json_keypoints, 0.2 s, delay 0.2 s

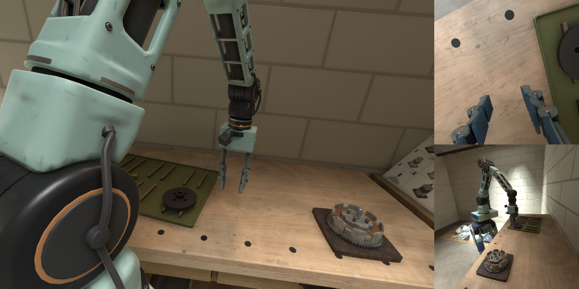R 464 67 990, 0 0 -100, -36 93 0, 46. Base. Camera -5 -192 1320, 76 53 -36, 60 -80 8
{"arm": {"points": [464.2, 67.3, 1109.8, 476.2, 36.2, 989.9, 452.3, 98.2, 989.8]}, "base": [0.0, 0.0, 0.000]}

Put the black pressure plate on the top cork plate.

{"arm": {"points": [416.0, 156.1, 1106.6, 434.3, 129.0, 986.5, 397.8, 184.4, 986.8]}, "base": [0.1, 0.0, 0.000]}
